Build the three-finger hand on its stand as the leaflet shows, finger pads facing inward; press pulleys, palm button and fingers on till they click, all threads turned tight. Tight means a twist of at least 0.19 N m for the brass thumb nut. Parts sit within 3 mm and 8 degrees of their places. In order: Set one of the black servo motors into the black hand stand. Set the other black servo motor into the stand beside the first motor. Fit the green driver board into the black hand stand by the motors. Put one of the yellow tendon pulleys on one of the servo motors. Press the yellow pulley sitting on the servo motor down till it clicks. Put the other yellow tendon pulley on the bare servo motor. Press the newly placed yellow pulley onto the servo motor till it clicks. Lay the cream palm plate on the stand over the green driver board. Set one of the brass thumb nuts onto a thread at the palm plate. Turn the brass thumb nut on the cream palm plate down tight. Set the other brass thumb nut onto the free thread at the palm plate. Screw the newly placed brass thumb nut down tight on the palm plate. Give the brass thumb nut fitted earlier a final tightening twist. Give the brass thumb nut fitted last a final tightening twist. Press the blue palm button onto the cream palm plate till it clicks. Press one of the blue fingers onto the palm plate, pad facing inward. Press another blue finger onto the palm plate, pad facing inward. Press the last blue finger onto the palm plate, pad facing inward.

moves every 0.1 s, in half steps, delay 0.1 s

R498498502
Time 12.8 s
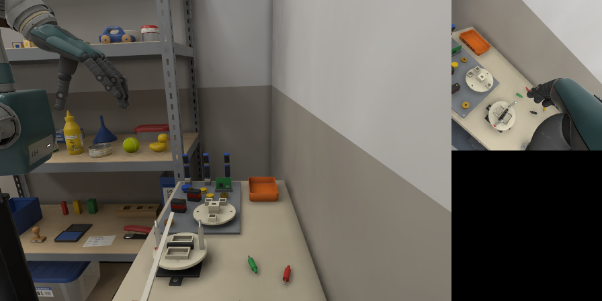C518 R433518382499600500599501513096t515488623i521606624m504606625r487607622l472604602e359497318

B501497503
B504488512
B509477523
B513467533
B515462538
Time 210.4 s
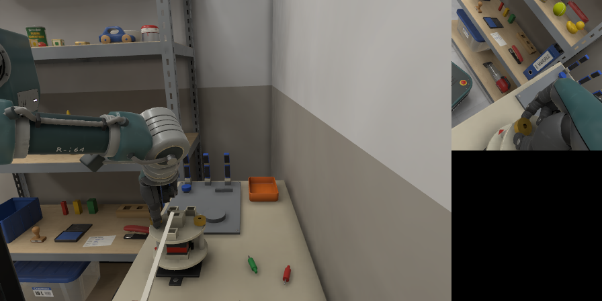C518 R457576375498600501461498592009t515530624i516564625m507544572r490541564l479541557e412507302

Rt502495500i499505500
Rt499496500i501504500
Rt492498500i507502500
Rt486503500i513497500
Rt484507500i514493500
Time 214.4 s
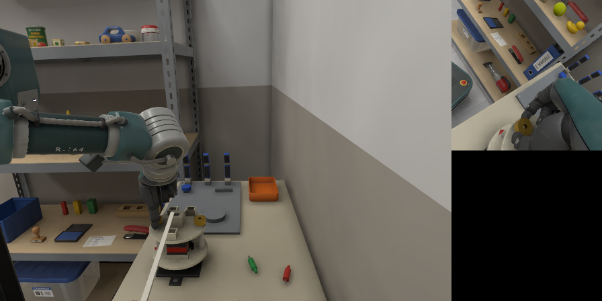C518 R457576375498600501461498592010t518530624i516564625m507544572r490541564l479541557e411507302

Rt497496500i502504500
Rt490499500i508501500
Rt485504500i514496500
Rt485508500i514493500
Rt492508500i508492500
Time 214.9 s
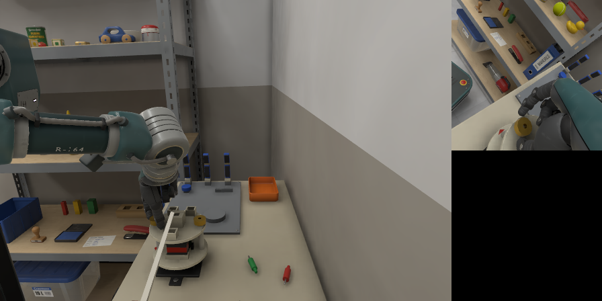C518 R457576375498600501462498592013t505527624i527567625m507544572r490541564l479541557e411507302

Rt501510499i499490498
Rt508512499i494488497
Rt510512498i493488496
Rt511508499i495493498
Ri495493498
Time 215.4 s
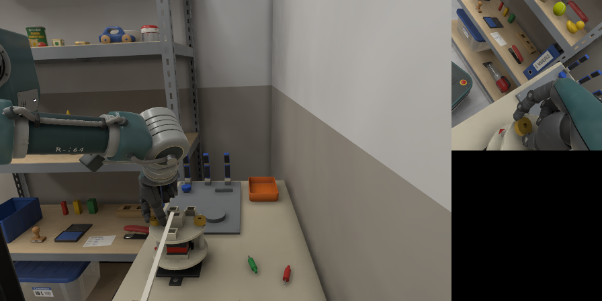C518 R457576375498600501462498592000t502535624i528557624m507544572r490541564l479541557e411507302

Rt511508498i494493497
Rt512509497i494493496
Rt513510497i494493496
Rt512511496i494492496
Rt511512496i495490497
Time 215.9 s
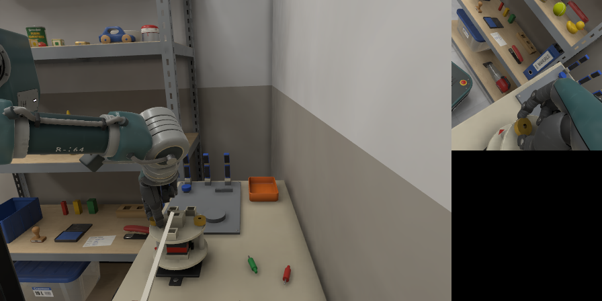C518 R457576375498600501462498592007t510530625i522562625m507544572r490541564l479541557e412507302

Ri496489497
Rt507513496
Rt502498500i498503500
Rt501495500i499506500
Rt499495500i500505500
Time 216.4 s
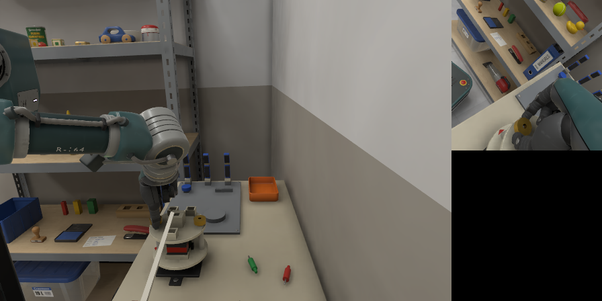C518 R457576375498600501461498592010t517529624i515564625m507544572r490541564l479541557e412507302

Rt494497500i506503500
Rt487502500i512498500
Rt484506500i515494500
Rt488508500i510492500
Rt497509499i503491499
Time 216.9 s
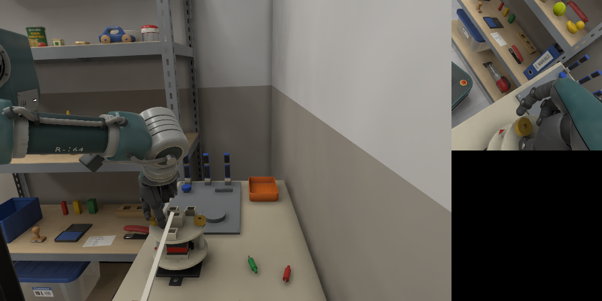C518 R457576375498600501462498592011t502529625i529565626m507544572r490541564l479541557e411507302

Rt506511499i496489498
Rt510512498i493488496
Rt511507499i495492497
Ri495493497
Rt511507499i495493497
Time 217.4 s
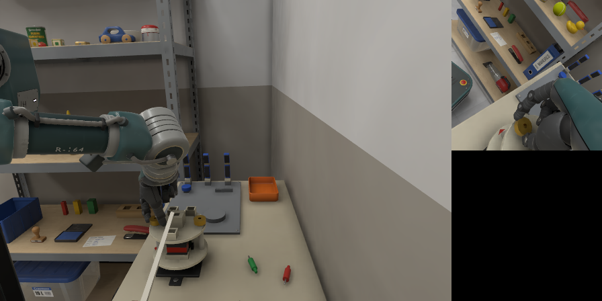C518 R457576375498600501462498592001t503535624i528557625m507544572r490541564l479541557e411507302

Rt511508498i494493497
Rt512509497i494492496
Rt513510497i494492496
Rt512511496i494491496
Rt511512496i495489496
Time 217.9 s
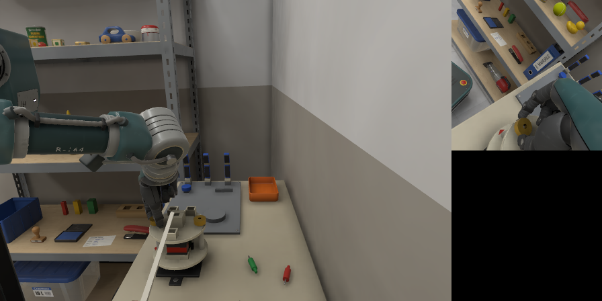C518 R457576375498600501462498592008t509531624i521563625m507544572r490541564l479541557e411507302

Rt509513496
Rt504499500i498501500
Rt502496500i499504500
Rt501495500i499505500
Rt496496500i503503500
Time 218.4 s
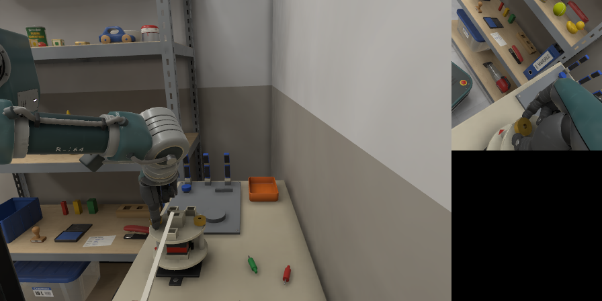C518 R457576375498600501462498592013t517527624i515567625m507544572r490541564l479541557e411507302

Rt490500500i510500500
Rt485505500i515495500
Rt486508500i513493500
Rt494509499i506492499
Rt503511499i498490498
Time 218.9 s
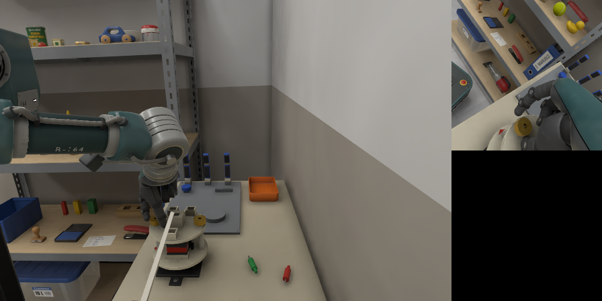C518 R457576375498600501462498592008t500530625i531563625m507544572r490541564l479541557e411507302

Rt509512498i493488497
Rt511508500
hold
Rt510507499i495493497
Rt511508498i494493497
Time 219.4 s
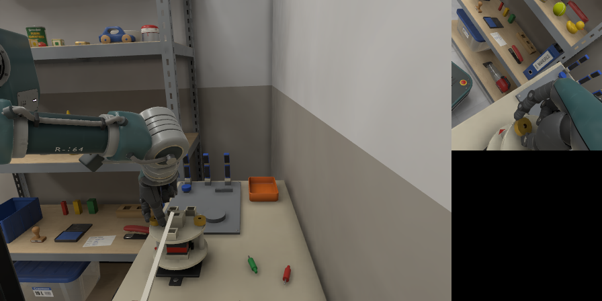C518 R457576375498600501462498592002t503534625i528558625m507544572r490541564l479541557e411507302

Rt512509497i494493497
Rt512510496i494492496
Rt511511496i494491496
R498500502t510512496i495490496
Rt508513496
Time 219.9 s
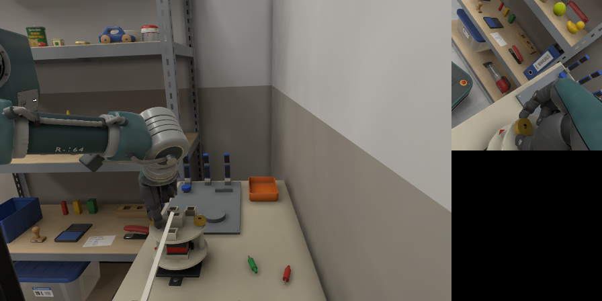C518 R457576375498600501461498592009t512530624i520563625m507544572r490541564l479541557e411507302

Rt503500499i497501500
Rt501498499i498503500
Rt501496499i498505500
Rt499497500i501504500
Rt492498500i507502500
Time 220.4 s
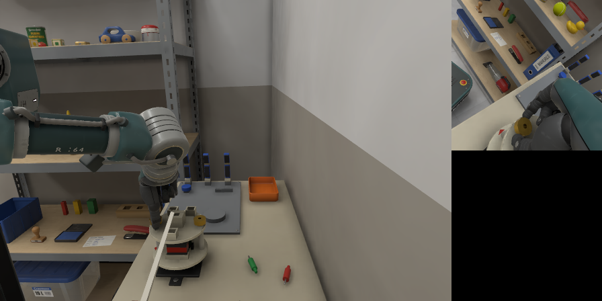C518 R457576375498600501462498592015t517526624i515567625m507544572r490541564l479541557e412507302

Rt486503500i513497500
Rt484507500i514493500
Rt490508500i509492500
Rt499510500i501491499
Rt507512499i495489497
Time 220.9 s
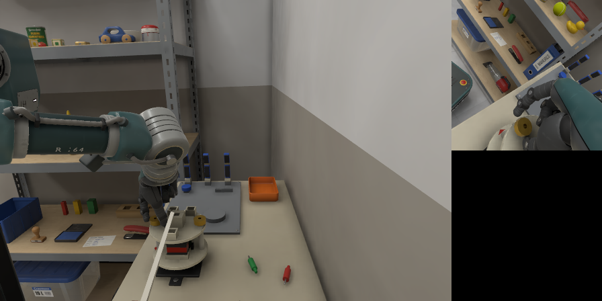C518 R457576375498600501462498592006t499532624i531561625m507544572r490541564l479541557e411507302

Rt510512499i493488497
Rt511507500i495493498
Rt511507499
Rt511507499i495493497
Rt512508497i495493496
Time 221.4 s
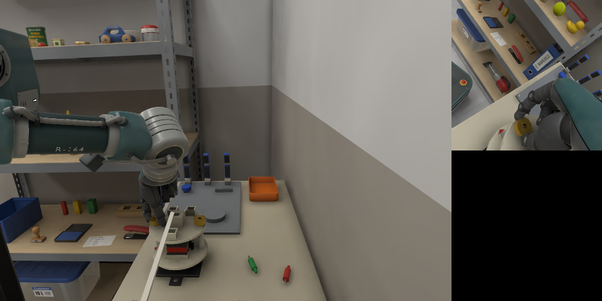C518 R457576375498600501462498592003t504534625i527558625m507544572r490541564l479541557e411507302

Rt512509497i494493496
Rt512510496i494492496
Rt511511496i494491496
Rt510512496i496489497
hold
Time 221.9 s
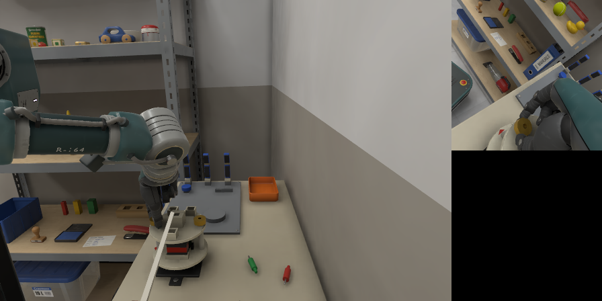C518 R457576375498600501462498592008t512530624i519563625m507544572r490541564l479541557e412507302

Rt503498500i498502500
Rt502495500i498505500
Rt501495500i499505500
Rt495497500i504503500
Rt488501500i511499500
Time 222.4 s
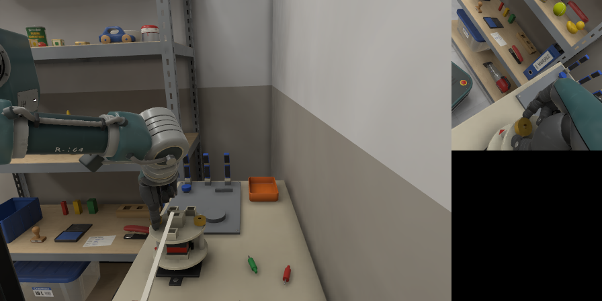C518 R457576375498600501462498592016t516525624i515568625m507544572r490541564l479541557e411507302

Rt485506500i515495500
Rt487508500i512493500
Rt495509500i504492499
Rt505511499i497490498
Rt510512499i493488497
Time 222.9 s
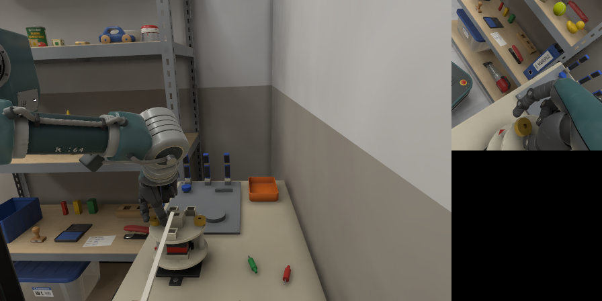C518 R457576375498600501462498592006t499532624i531561625m507544572r490541564l479541557e411507302

Rt511507499
Ri495493497
Rt511507499i495493497
Rt511508498
Rt512508497i494493496
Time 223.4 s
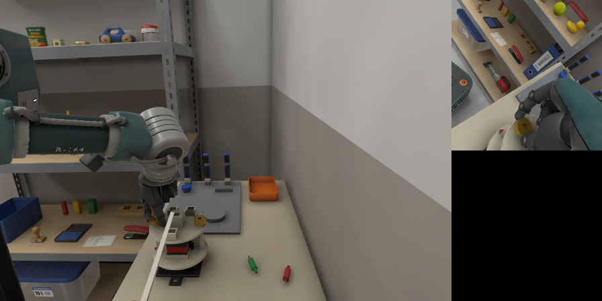C518 R457576375498600501462498592003t504533625i526559625m507544572r490541564l479541557e412507302

Rt513509496i494492496
Rt513510496i494491496
Ri495490497
Rt509513497
Rt504500500i497501500
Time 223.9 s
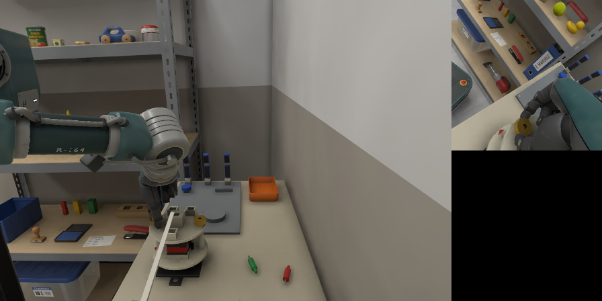C518 R457576375498600501461498592009t514529624i517564625m507544572r490541564l479541557e412507302

Rt503497500i499504500
Rt502495500i499505500
Rt498496500i502503500
Rt490499500i508501500
Rt485504500i514496500
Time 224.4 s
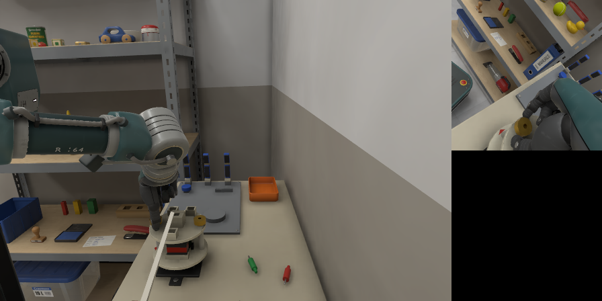C518 R457576375498600501462498592016t517525624i515569625m507544572r490541564l479541557e411507302

Rt485507500i514493500
Rt492508500i508492500
Rt501510499i499491498
Rt508512499i494488497
Rt510512498i493488496
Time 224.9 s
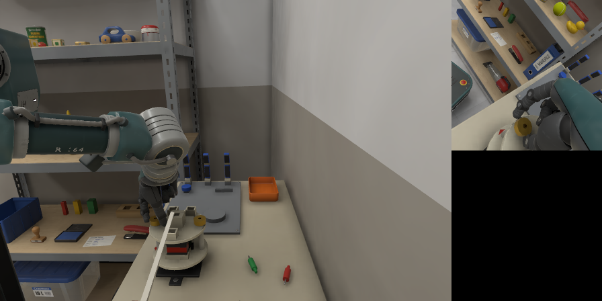C518 R457576375498600501462498592002t501535624i529558624m507544572r490541564l479541557e411507302

Rt510507499i495492497
Rt511507499
Ri495493497
Rt512508498i494493497
Rt513509497i493492497
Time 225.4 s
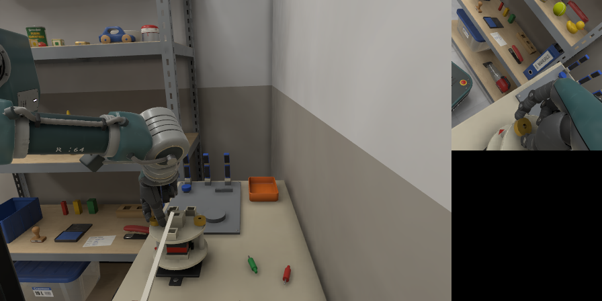C518 R457576375498600501462498592004t504533624i526559625m507544572r490541564l479541557e412507302

Rt513510496i493491496
Rt513511496
Ri496489496
Rt509513496
Rt504498500i498503500
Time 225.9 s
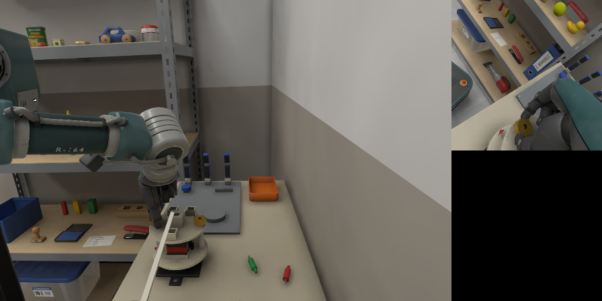C518 R457576375498600501461498592009t513530624i516563625m507544572r490541564l479541557e412507302

Rt503495500i499506500
Rt501495500i500505500
Rt494497500i506502500
Rt487502500i512498500
Rt484506500i515494500
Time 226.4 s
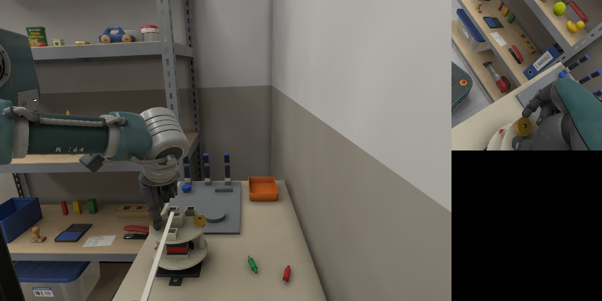C518 R457576375498600501462498592017t515525624i517569625m507544572r490541564l479541557e411507302

Rt489508500i511492500
Rt498509499i503491499
Rt506512499i495489498
Rt509512499i492488497
Rt510508500i494492498
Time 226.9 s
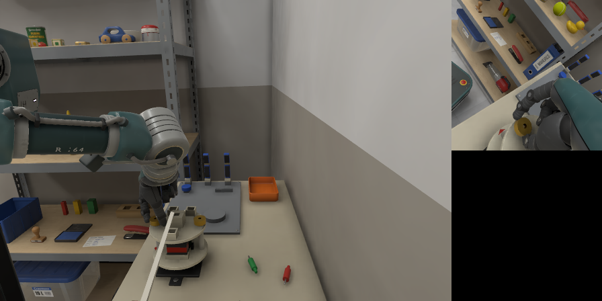C518 R457576375498600501462498592001t502535624i529557625m507544572r490541564l479541557e411507302

Rt510507499
Rt511507498i495493496
Rt512508498i495493496
R498500502t513508497i494493496
Rt514509497i494492496
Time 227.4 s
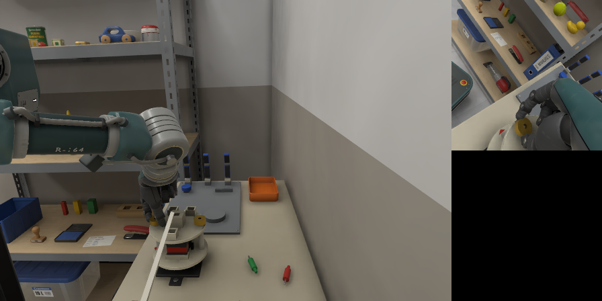C518 R457576375498600501461498592003t504534624i525560625m507544572r490541564l479541557e411507302

Rt514509497i494491497
Rt514511497i495490497
hold
Rt509510497i499490497
Rt508503499i499497499
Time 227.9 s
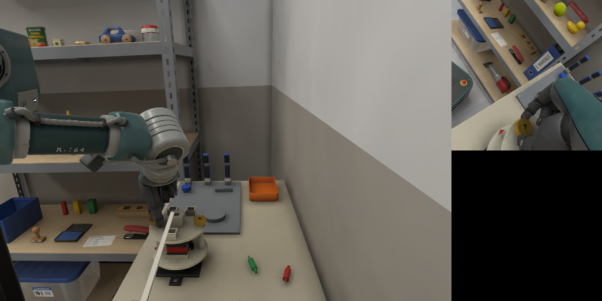C518 R457576375498600501461498592008t509530624i516563625m507544572r490541564l479541557e412507302

Rt508496500i499505500
Rt507495500i498506500
Ri499504500
Rt500498500
Ri501501500
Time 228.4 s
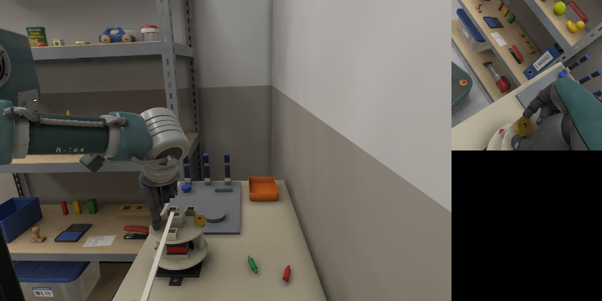C518 R457576375498600501462498592017t516525624i515569625m507544572r490541564l479541557e412507302

hold
Ri499500500
Rt499500500i499500500m500500502r500499501l500499502
Rt499500501
Rt499499501i501501500r500500502l500499502
R498500502r500500502
R498502502i500501500
R498500502
hold
R498498502t500499500
Rt499499500
R498496502
R496494501
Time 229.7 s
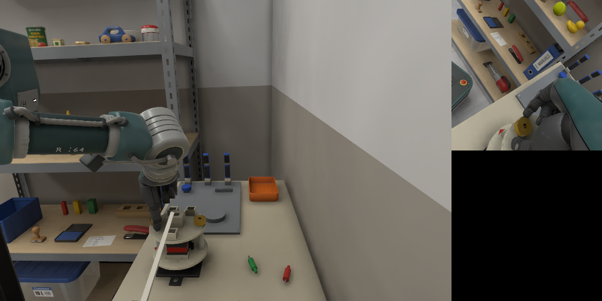C518 R457576375498600501462498592019t515523625i515570625m507544574r490541566l479539560e412507302

R496488501
R498482502
R498476502
R497472504
R497480504
